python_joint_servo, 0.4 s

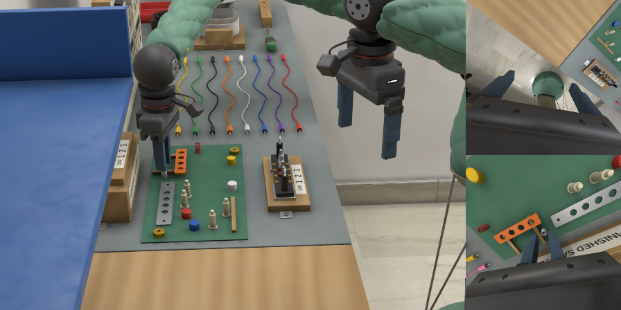R joints 114 44 -115 99 -75 79 -92, 806 -240 38, -1 0 -100, 61 79 -1, 21. L joints 120 53 -92 115 -65 102 -115, 630 225 266, 0 0 -100, 0 -100 0, 110. Torso joints 458. Camera 1232 1108 790, -35 -81 -47, -91 41 -2
right.servo_j([1.984, 0.769, -2.013, 1.733, -1.305, 1.385, -1.607])
right.gripper.move(0.021)
left.servo_j([2.087, 0.917, -1.598, 2.005, -1.127, 1.778, -2.010])
left.gripper.move(0.110)
torso.move(0.458)

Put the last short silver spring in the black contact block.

right.servo_j([1.983, 0.766, -2.012, 1.732, -1.306, 1.384, -1.604])
